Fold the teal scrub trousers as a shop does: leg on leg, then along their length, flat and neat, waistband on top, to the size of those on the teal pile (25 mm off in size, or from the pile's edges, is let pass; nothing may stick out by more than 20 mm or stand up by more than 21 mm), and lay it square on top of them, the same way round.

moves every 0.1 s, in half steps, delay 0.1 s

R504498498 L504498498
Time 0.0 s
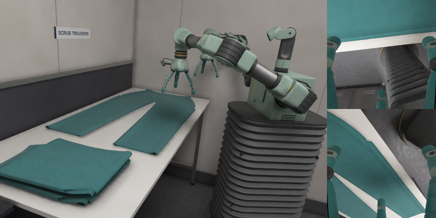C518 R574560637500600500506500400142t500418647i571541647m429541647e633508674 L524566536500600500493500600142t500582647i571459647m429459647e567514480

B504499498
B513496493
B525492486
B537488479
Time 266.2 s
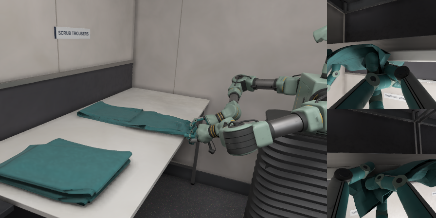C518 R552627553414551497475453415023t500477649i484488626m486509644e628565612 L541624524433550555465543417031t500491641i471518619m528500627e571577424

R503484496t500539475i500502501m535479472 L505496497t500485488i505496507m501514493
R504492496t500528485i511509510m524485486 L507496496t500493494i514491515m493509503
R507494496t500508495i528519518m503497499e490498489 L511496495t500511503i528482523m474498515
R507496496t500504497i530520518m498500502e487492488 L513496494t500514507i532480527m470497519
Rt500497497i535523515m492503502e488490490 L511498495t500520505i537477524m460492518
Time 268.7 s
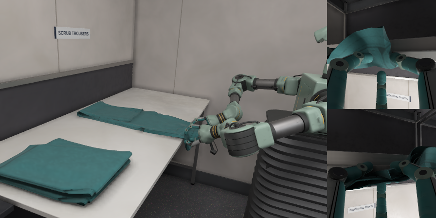C518 R553627553414550499476457413038t500473647i523513647m476514647e627565611 L543624523433550555465543417036t500526647i522487646m478487646e572578423

Rt500497500i501501500m500501500 Lt500502500i502499500m498499500
R504496500t500498500
Rt500497500i503502500m498501500 Lt500503500i502499500m497498500
Rt500498500 L504498498
R504498500 Lt500501500
hold
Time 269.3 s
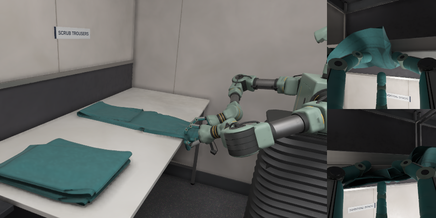C518 R553627553414550499476457413043t500470647i526515647m475515647e627565611 L543624522433550555465543417041t500529647i524486646m475486646e572578423

Rt500498500i502501500m498501500 Lt500501500i502499500m499499500
L504498500
R504496498
Rt500499500
Rt500498500i502502500m498501500 Lt500502500i502499500m498499500
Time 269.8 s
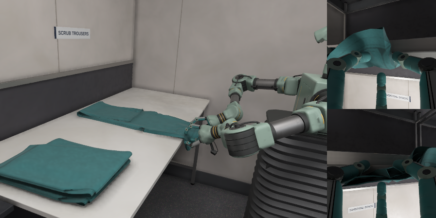C518 R553627553414550499476457413047t500468647i527515647m473516647e627565612 L544624522433550555465543417044t500530647i526485646m474485646e572578423

Rt500498500 L504498498
R503498501
hold
Rt500498500i502501500m498501500 Lt500502500i501500500m499500500
R504496498
R504496498 Lt500501500
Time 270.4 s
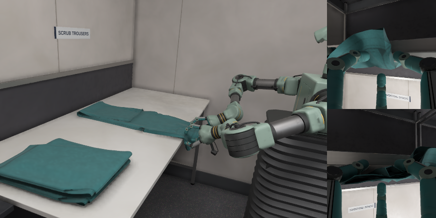C518 R554627553414550499476457413053t500465647i530517647m470517647e627565612 L544625522433550555465543417049t500533647i528484646m472484646e572578423

L504498498
Rt500498500i502501500m498501500 Lt500501500i502499500m498499500
R504498500
Rt500497500i503502500m497502500 L502500499t500502500i502498500m498498500
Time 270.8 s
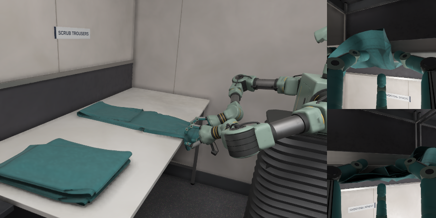C518 R554627553414550499476457413057t500463647i532518647m469518647e627566612 L544625522433550555465543417052t500534647i529483646m471483646e572578423

Rt500497500 Lt500502500
R504496500t500497500i502502500m497501500 L502502499t500503500i502499500m498499500
Rt500497500i502502500m497501500
R504496500 L504500498t500503500i503499500m497499500
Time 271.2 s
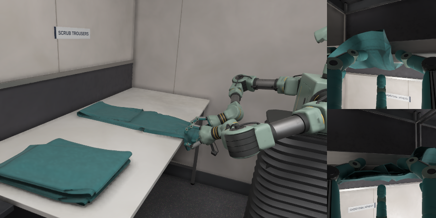C518 R554627553414550499476457413063t500460647i534520647m466520647e627566612 L544625522433550555465543417057t500537647i531482646m469482647e572579423

L504500498i502499500m498499500
L504502498t500502500i503498500m497498500
R504498498 Li502499500m498499500
L502502499t500502500i502499500m498499500
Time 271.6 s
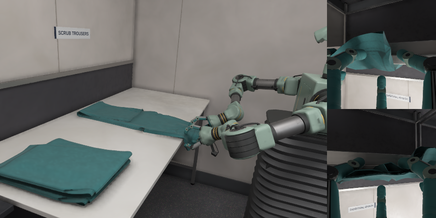C518 R554627553414550499476457413066t500459647i535520647m464520647e628566612 L544626522433550555465543417062t500539647i534480646m466480647e572579422

Lt500502500
L504500498i501499500m499499500
L504500498
hold
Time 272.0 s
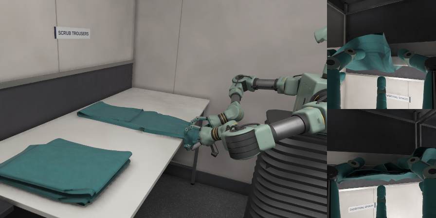C518 R555627553414550499476457413066t500459647i535520647m464520647e628566612 L544626522433550555465543417065t500541647i535480646m465480647e572580422

L502498499
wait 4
L502496504
hold
hold
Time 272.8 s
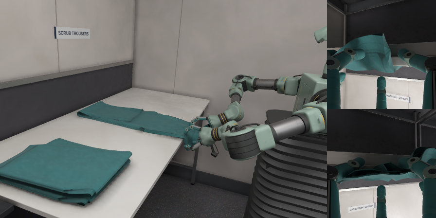C518 R555627553414550499476457413066t500459647i535520647m464520647e628566612 L544626522433550555465543417065t500541647i535480646m465480647e572580423

hold
Rt500503500i498499500m502499500 L505498497t500502500i502499500m498499500
Rt500509498i490494498m511494497 L511498495t500503500i503498500m497498500
Rt500521494i475486491m526485490 L515500490
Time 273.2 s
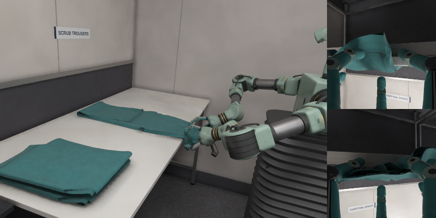C518 R555627553414550499476457413060t500462646i533519646m467519647e628566612 L545627522433550555465543417068t500542647i536479646m464479646e573580422

R504496498t500531487i462478480m538478479 L519500488t500503500i503498500m497498500
Rt500529488i466481480m533481480 L521500485m498499500
Rt500515495i483490492m516491493 L523500484t500503500i503499500m497499500
R504498498t500503502i494499501m507498501 L523498484i502499500m498499500
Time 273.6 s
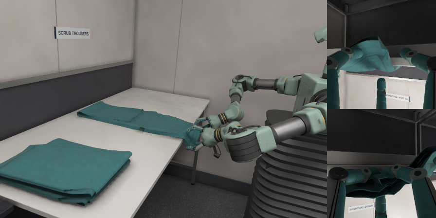C518 R555627553413550499476457413005t500487639i509503637m491503637e628566612 L548627519433550555465543417074t500545647i539477646m461477646e574581420

R505498497t500500502i497500502m504500502 L523500484t500503500i503499500m497498500e504500489
R504498496t500497502i501503502m500502502 L523500484i502499500m498499500
Rt500494503i506506504m494506505 L522500482t500504500i503498500m497498500
R504498498t500477507i504504504m496504505 L521500485m498499500
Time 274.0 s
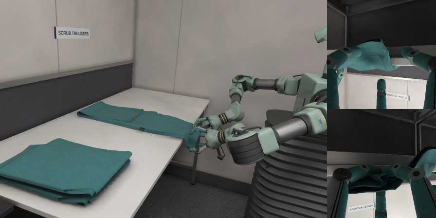C518 R555627552414550499476457413012t500483643i512506642m489506642e627566612 L552627517433550555464543417080t500548647i542476646m458476646e575582418

R504498498t500461506i494498499m504498500 L519500484t500503500i503498500m497499500
Rt500474504i495498499m504498499 L516500487i502499500m498499500
R504496498t500512498i505503502m495503502 L513500489t500502500i502499500m498499500
Rt500514497 L511502490
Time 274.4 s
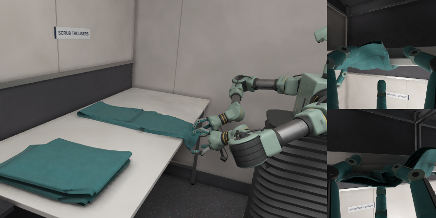C518 R555627552414550499476457413031t500456650i512506644m488506644e627566612 L554628514433550555465543417086t500551647i544474646m456475646e576583416

R504496498t500503497i504503503m497503503 L510502488t500502500i502499500m498499500
R504494498t500500498 L511502486m498499500
Rt500510500i497499501m503498501 L511500486t500502500i502499500m498498500
R504494498t500512500m503498500 L510500488t500502500i502499500m498499500
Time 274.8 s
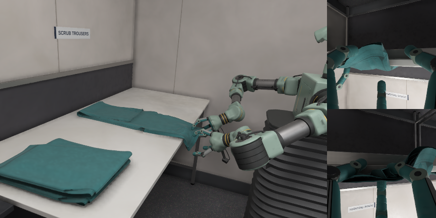C518 R556626552414550499476457413030t500467647i516509647m484509647e627566612 L556629512433550555465543417090t500553647i546474646m454474646e577584414

R504494500t500512500i495498500m504497500 L508500489t500503500i503499500m498498500
R504494500t500513500 L508500489i502499500m498499500
R504492500t500512500i495497500m505497500 L508500489t500502500i502499500m498499500
Rt500505500i497499499m503498499 L507500492
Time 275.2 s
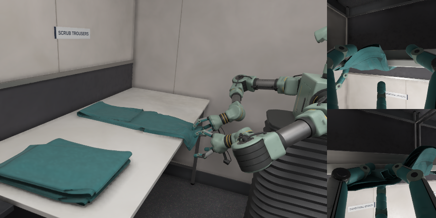C518 R556626552414550499476457413014t500483647i512507647m488507648e628566612 L557629510433550555465543417095t500556647i548473646m452472647e578584412

Rt500512493i481489489m520489488 L507500492t500502500i502498500m498499500
R502496499t500523485i467481474m534481473 L505500493m498499500
R504496498t500530479i461478463m540478462 L505500493
R504496498t500528481 Li501500500
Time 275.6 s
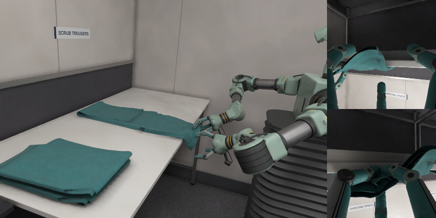C518 R556625552413550499476457413004t500487645i508501645m491503646e628566612 L558629509433550555465543417099t500557647i550471647m450471647e578584411

Ri463482465
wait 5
R504496500
hold
hold
hold
L499502503502494504500t500502500i502499500m498499500
L496506504506488508500t500504500i503498500m497498500
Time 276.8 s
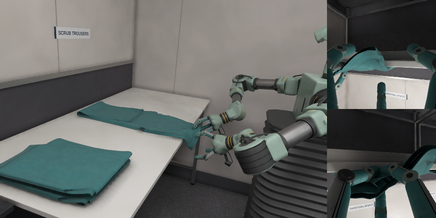C518 R556625551413550499476457413004t500487645i508501645m491503646e628566612 L558630508433550555465543417099t500558647i550471647m450471647e579585411

L492512506508482512500
L489514505509480513500t500503500i503498500m497498500e509546531
L486516507507480514500t500503500m497499500
L484516508506480513500i502499500m497499500
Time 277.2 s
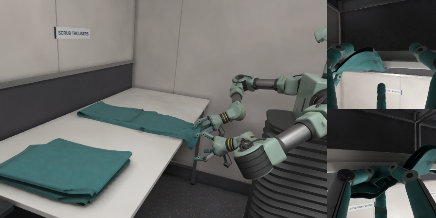C518 R556625551414550499476457413004t500487645i508501645m491503646e628566612 L556632509425543550470545416107t500562647i553469647m447469647e580593415

L482514509508478512500t500503500i503498500m497499500
L480510510508480512500
L477506512507484510500m499499500
L472500512504490507500m499499500
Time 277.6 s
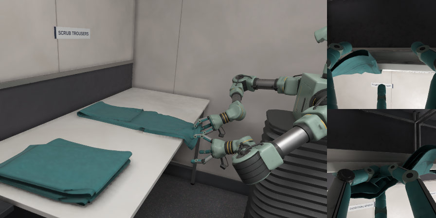C518 R556625551414550499476457413004t500487645i508501645m491503646e628566612 L552634511416535542477547415113t500565647i556468647m444468647e582600421

L466498513502494504500
L463498516501496502500
L462498517501496502500e485486523
L465498515502496504500t500501500i501500500
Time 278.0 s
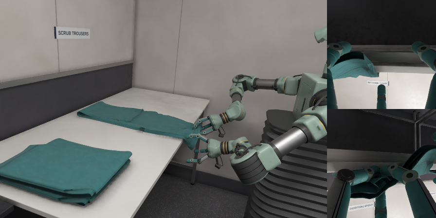C518 R556625551413550499476457413004t500487645i508501645m491503646e628566612 L546635513414533539480548414114t500565647i556467647m443468647e581600424

L472498512502496504500
L483498511501496502500t500499500i499500500
L490496507t500494500i494504501m506503501
L497494504502498499500t500496500i497501500m503501500
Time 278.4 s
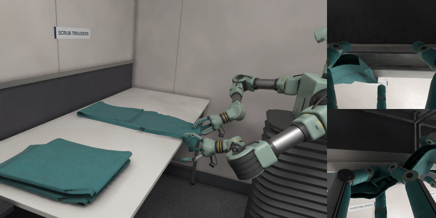C518 R556625551413550499476457413004t500487645i508501645m491503646e628566612 L541635515412531537481548414114t500565647i556467647m443468647e580599427

L502494504504500498500t500494501i492505501m509505501
L504492504505500497500t500484500i479512499m521512499
L504492504t500499499i498501499m502501499
L504490504504500498500t500502499i501499499m498499499
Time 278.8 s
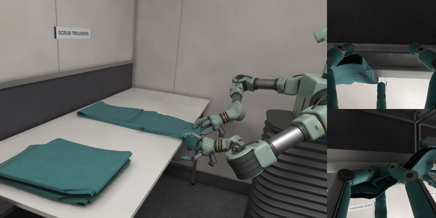C518 R556625551413550499476457413004t500487645i508501645m491503646e628566612 L540634516413532537482550415085t500553647i543476647m458475647e580599427

L504490504504500498500t500506500i501499500m499500500
L505488506505500497500t500499500i501500500m499500500
L505488506i497502500m503502500
L507488505505500497500t500490500i489506499m511506499
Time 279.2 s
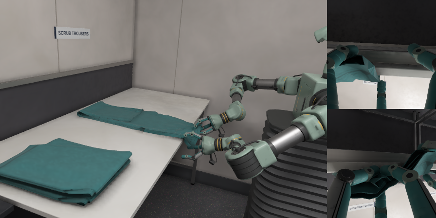C518 R556625551413550499476457413004t500487645i508501645m491503646e628566612 L541633517413532538483552416091t500557647i545474647m455474647e580599428

L507488505t500499500i499500500m501500500
L505488506505500497500t500489499i488507498m512507498
L504488504t500497500i502498500m497499500
L504488504505500497500i500499500m499500500
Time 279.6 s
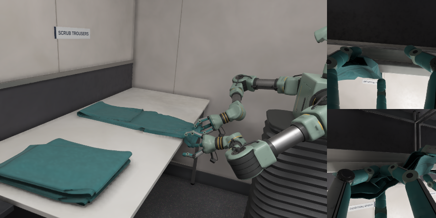C518 R556625551413550499476457413004t500487645i508501645m491503646e628566612 L542631518413532539484554418074t500549647i538479646m463478646e580600428

L504490503t500499500i503498501m497498501
L504492503504500498500i501499500m499499500
hold
L503496501502500499500
